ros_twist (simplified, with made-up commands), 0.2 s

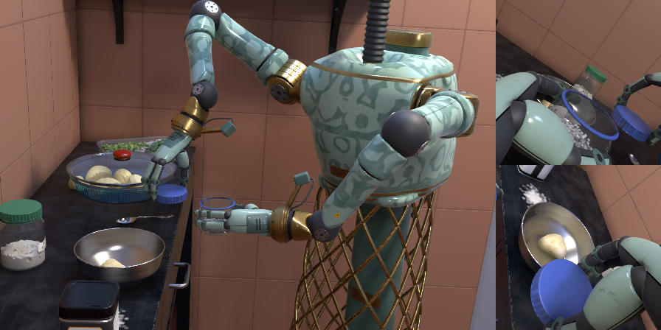R 388 -238 134, -1 1 -100, 99 -11 -1, 56, tips 13 6 105, 17 75 105, 3 73 105. L 384 -107 130, -26 -95 -18, -97 26 0, 61, tips 13 -9 104, 17 -84 106, 3 -82 105. Camera 1154 561 559, -74 -59 -31, -63 77 6

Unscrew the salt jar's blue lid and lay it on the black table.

right_twist: {linear: {x: 0.007, y: -0.102, z: -0.126}, angular: {x: -0.02, y: -0.01, z: -1.75}}
right_gripper: {position: 0.041}
right_thumb: {thumb_x: 0.000, thumb_y: 0.000, thumb_z: 0.000}
right_index: {index_x: 0.000, index_y: 0.000, index_z: 0.000}
right_middle: {middle_x: 0.000, middle_y: 0.000, middle_z: 0.000}
left_twist: {linear: {x: 0.001, y: 0.008, z: 0.001}, angular: {x: 0.00, y: 0.00, z: 0.00}}
left_gripper: {position: 0.046}
left_thumb: {thumb_x: -0.006, thumb_y: 0.000, thumb_z: 0.000}
left_index: {index_x: 0.000, index_y: 0.000, index_z: 0.000}
left_middle: {middle_x: 0.004, middle_y: 0.003, middle_z: 0.005}
